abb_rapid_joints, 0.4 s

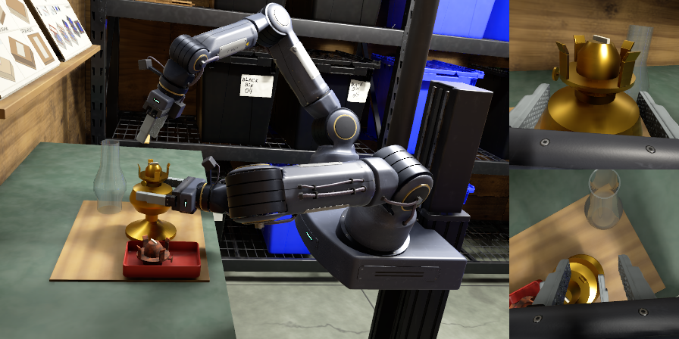R joints -7 38 27 84 122 -67 74, 574 -93 239, 38 -14 -91, -39 -92 -2, 54. L joints 20 82 43 114 163 76 -64, 560 -32 123, 94 -35 -3, -35 -94 0, 99. Torso joints 549. Camera 526 1060 561, -18 -93 -32, -98 15 11
T_ROB_R: MoveAbsJ [-6.9,38.0,27.4,83.5,121.7,-67.0,74.4], vmax, fine, tool0;
T_ROB_R: g_MoveTo 54.0;
T_ROB_L: MoveAbsJ [20.1,81.9,43.5,114.4,163.5,75.5,-64.0], vmax, fine, tool0;
T_ROB_L: g_MoveTo 98.8;
Set_torso [548.8];

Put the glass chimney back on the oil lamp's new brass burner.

T_ROB_R: MoveAbsJ [-2.7,30.5,25.4,96.9,108.1,-50.1,74.7], vmax, fine, tool0;
T_ROB_R: g_MoveTo 79.1;
T_ROB_L: MoveAbsJ [20.1,81.9,43.5,114.4,163.7,75.6,-64.1], vmax, fine, tool0;
T_ROB_L: g_MoveTo 89.2;
